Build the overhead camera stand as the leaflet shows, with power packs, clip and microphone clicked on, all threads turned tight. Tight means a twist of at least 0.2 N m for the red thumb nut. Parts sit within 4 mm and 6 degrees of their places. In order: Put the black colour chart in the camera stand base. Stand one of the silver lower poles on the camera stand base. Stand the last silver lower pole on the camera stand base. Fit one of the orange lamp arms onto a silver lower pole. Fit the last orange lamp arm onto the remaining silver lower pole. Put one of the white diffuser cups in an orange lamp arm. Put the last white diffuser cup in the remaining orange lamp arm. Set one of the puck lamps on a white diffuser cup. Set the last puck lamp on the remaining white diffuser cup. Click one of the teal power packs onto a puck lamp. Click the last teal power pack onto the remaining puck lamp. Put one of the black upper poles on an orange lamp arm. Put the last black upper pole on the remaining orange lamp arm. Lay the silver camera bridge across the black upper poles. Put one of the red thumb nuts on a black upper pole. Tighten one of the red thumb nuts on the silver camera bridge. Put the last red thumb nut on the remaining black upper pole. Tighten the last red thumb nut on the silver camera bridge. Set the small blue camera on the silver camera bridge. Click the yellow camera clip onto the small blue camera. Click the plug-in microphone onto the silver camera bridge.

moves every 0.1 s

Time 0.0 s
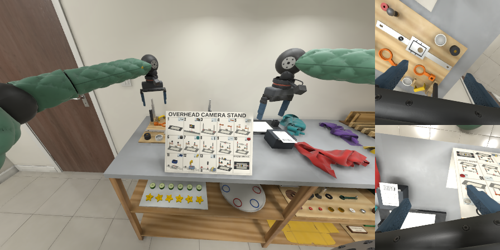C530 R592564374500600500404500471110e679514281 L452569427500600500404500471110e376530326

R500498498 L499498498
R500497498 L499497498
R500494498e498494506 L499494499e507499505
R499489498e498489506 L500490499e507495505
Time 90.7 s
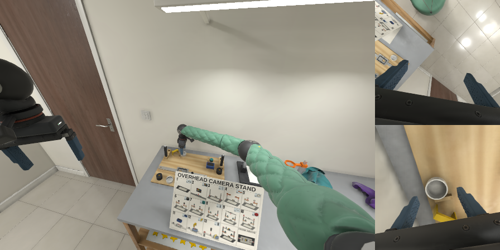C530 R491687455500600500478500403074e583610368 L408568311500600500404500471110e311538236

hold
hold
hold
hold
R503499500
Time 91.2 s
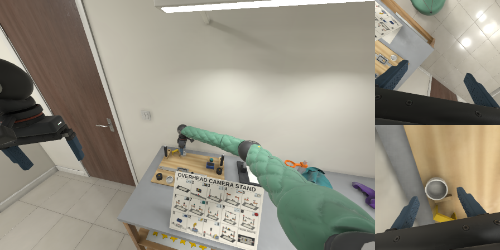C530 R492687455500600500478500403074e583610368 L408568312500600500404500471110e311538236

hold
R502498500
hold
hold
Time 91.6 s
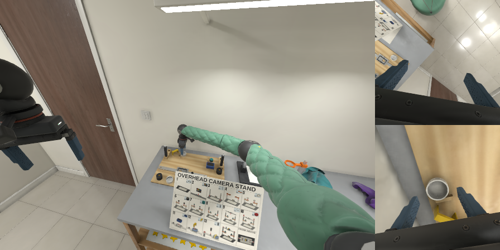C530 R492687456500600500478500403074e583610368 L408568312500600500404500471110e311538236

R502503499
R502509499
R502514499
R501514499e484505501
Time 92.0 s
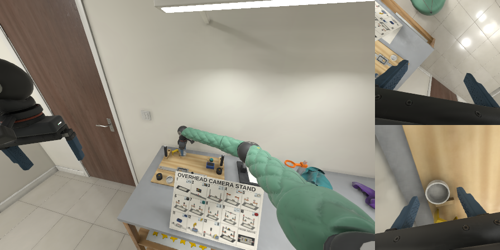C530 R492691456500600500478500403074e582611368 L408568312500600500404500471110e311538236

R501512499
R501507499
R501504498
R501501499
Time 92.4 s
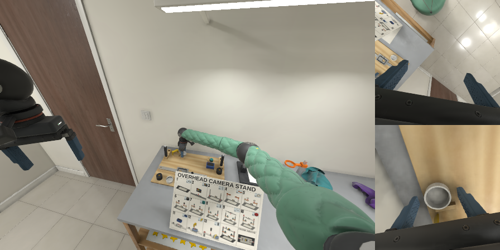C530 R492695455500600500478500403074e581612367 L408568312500600500404500471110e311538236

R501500499
hold
R501499499500501500460
R501498499500501500460
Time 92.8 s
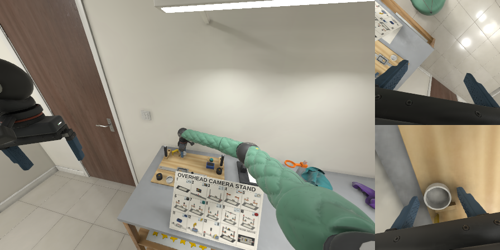C530 R492695456500600500477500403071e581612368 L408568312500600500404500471110e311538236

R501498499500500500460
R501498499500500500460
R501499499500500500490
R501499499500500500490
R502499499500500500490
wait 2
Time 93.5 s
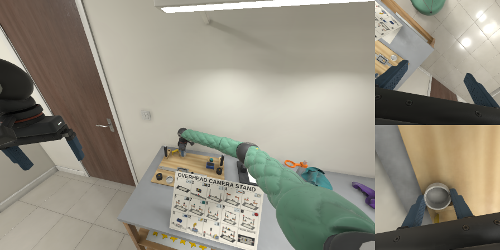C530 R492695456500600500477500403049e581613368 L408568312500600500404500471110e311538236

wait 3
R501492499
R501484499
R502470499
R504459498
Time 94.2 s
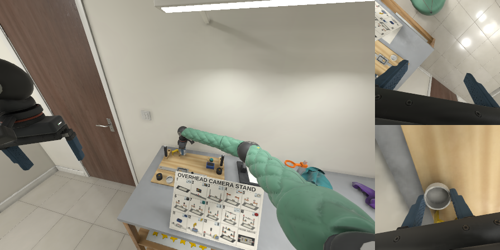C530 R492689455500600500477500403049e583610368 L408568312500600500404500471110e311538236

R508452498
R510454496e507481506
R513456495
R516458495
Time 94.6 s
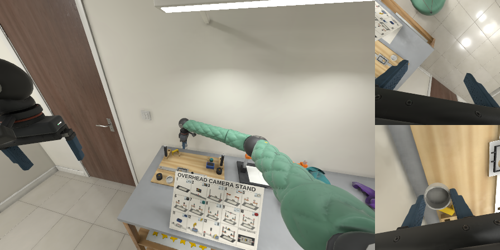C530 R496670454500600500477500403049e591602369 L408568311500600500404500471110e311538236

R520464493
R522467492
R526470491
R530472489
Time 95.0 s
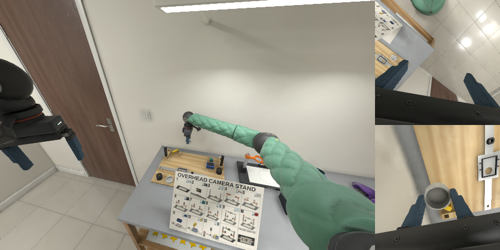C530 R504656451500600500477500403049e601597368 L408568312500600500404500471110e311538236

R535476488500499499500
R538480487e526490492
R541483486e529490490
R544487484e531493487
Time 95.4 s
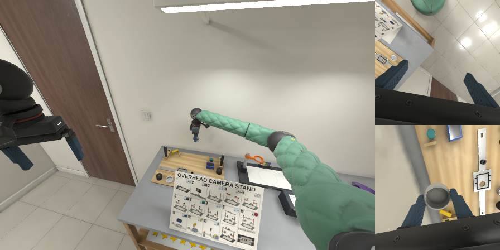C530 R517649447501600501478501403049e616592363 L408568312500600500404500471110e311538236

R549491483e534494484
R551492482499500500500
R554494481
R554494481
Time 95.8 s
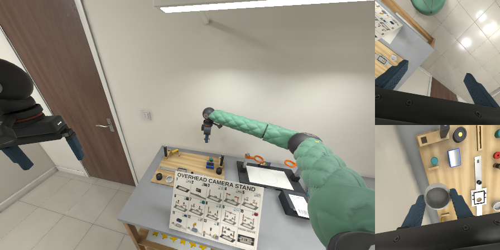C530 R540645439501600500478500403049e634589353 L408568312500600500404500471110e311538236

R553494481
R552494481500500499500
R553495481
R551494482
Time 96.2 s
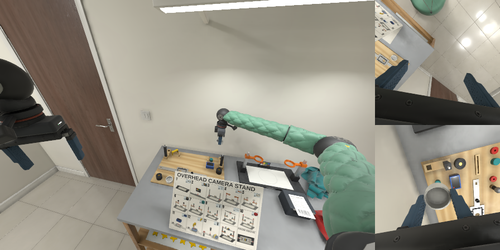C530 R562643432502600500478501403049e650585341 L408568312500600500404500471110e310538236

R552493481e528486474
R552494481499500499500
R553494480
R552494481
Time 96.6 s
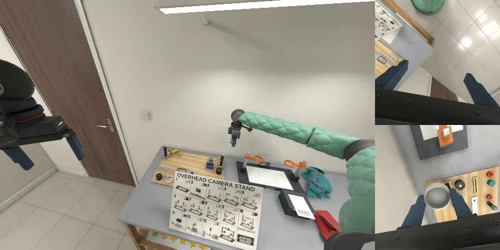C530 R584642424503600499478500402049e664578327 L408568312500600500404500471110e310538237

R553493481
R552494480
R552494480
R552493481500500499500
